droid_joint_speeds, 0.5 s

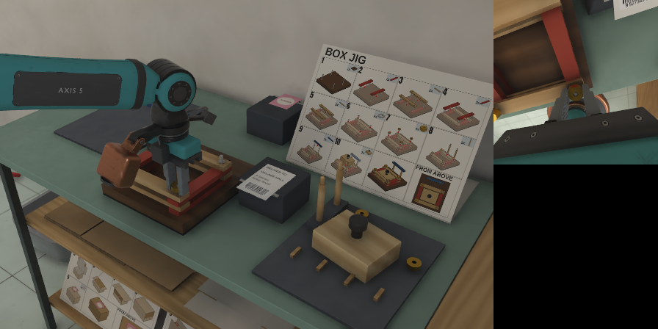R joints 25 -11 118 0 73 167, 484 -202 95, 0 0 -100, -22 -98 0, 25. Base. Camera -252 -759 730, 74 40 -54, 47 -88 -1

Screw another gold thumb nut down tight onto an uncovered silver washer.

[-0.01, 0.00, 0.00, -0.01, 0.01, 0.01, 0.63, 0.000, 0.000, 0.000]
